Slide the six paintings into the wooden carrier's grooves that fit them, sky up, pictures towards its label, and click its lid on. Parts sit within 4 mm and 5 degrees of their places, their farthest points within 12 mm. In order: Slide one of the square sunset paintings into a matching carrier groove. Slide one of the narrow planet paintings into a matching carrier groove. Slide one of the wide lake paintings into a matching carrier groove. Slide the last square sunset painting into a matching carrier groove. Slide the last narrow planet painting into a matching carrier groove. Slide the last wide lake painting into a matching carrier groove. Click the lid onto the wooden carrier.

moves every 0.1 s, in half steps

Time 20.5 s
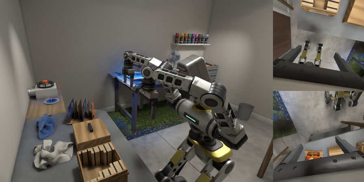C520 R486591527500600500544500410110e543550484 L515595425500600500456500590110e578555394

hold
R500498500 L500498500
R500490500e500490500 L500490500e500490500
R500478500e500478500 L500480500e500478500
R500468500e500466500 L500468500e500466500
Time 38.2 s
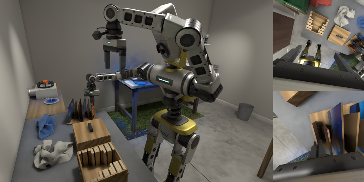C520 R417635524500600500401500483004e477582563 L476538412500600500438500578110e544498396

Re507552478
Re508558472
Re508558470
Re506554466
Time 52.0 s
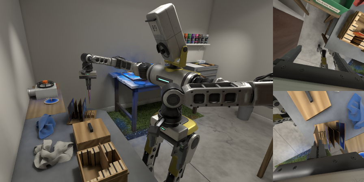C520 R419595504500600500402500478004e465556559 L525594351500600500438500578110e596533347

R553500405500492500500e466506466
R553500403498494500500e464502460 Le500496502
R553502403498494500500
R553500403500492500500
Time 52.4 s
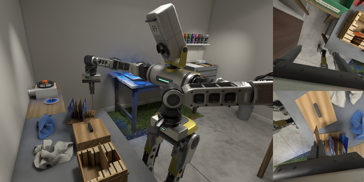C520 R430595483499600500404499473004e457558550 L525594351500600500438500578110e596532348

R553500405500492498500
R553500405500492498500
R553500405498494500500
R553500403498494500500
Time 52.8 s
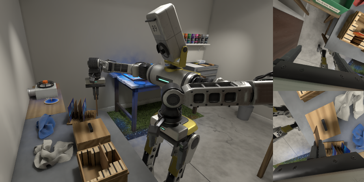C520 R441595463500600500405500468004e447559535 L525594351500600500438500578110e596532348

R553500405500492500500
R553500405500492500500e473490404
R553500405498492500500e479478405
R551500405498494500500e487484401
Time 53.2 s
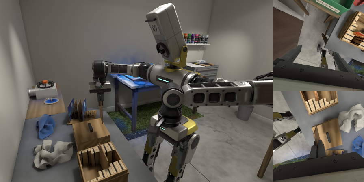C520 R453595442500600500407500463004e441558514 L525594351500600500438500578110e596532348

R551500405500494500500e498492396
R553500403500492500500e504482394
R553500403498492500500e512474398
R553500405498492500500e520480399
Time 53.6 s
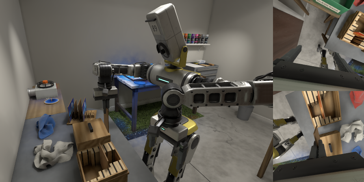C520 R464595422500600500409500458004e442554492 L525594351500600500438500578110e596532348

R553500405498492500500e525488403
R551504407498492500500 Le500506498
R547520414500494500500
R540540428500494500500
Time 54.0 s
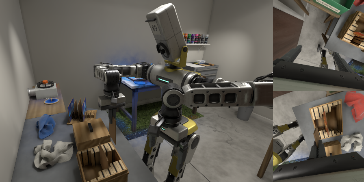C520 R474598403500600501411500454004e448553471 L525594351500600500438500578110e596533347

R529556451
R516566473
R505556488
R502540496
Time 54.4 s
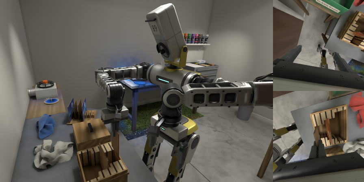C520 R477609397500600500412500453004e452559464 L525594351500600500438500578110e596533347

R500520500
hold
hold
R500498500
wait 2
R500502500
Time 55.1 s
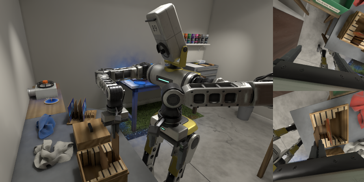C520 R477612397500600500412500453004e452560465 L525594351500600500438500578110e596533347

R500506500
R500510500
R498512498
R498512498
